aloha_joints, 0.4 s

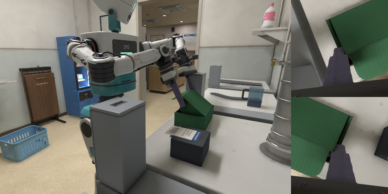R joints 75 23 -77 108 -124 89 62, 500 -24 974, 41 13 -90, 31 -95 1, 0. L joints 113 51 -121 121 -107 59 62, 491 196 975, 41 -9 -91, -23 -97 0, 0. Torso joints 401. Base. Camera 763 -724 1206, -54 80 -26, 83 56 -1
[1.975, 0.891, -2.105, 2.111, -1.865, 1.022, 1.078, 0.00, 1.317, 0.410, -1.349, 1.883, -2.157, 1.553, 1.083, 0.00, 0.401, 0.000, 0.000, 0.000]

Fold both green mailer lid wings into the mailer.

[1.928, 0.878, -2.129, 2.155, -1.977, 1.041, 1.262, 0.00, 1.269, 0.421, -1.383, 1.915, -2.225, 1.547, 1.165, 0.00, 0.401, 0.000, 0.000, 0.000]
